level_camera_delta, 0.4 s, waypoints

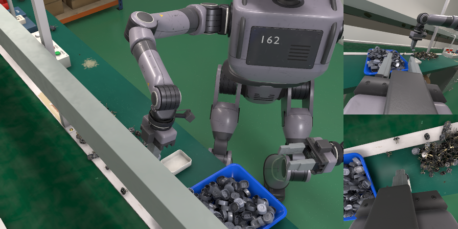R -51 882 771, -19 98 -8, -60 -6 80, 0. L 317 853 743, -96 -14 -23, -23 0 97, 46. Camera 979, 0 68 73, 100 0 0

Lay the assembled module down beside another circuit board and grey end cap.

R470534505507521501500 L500500500
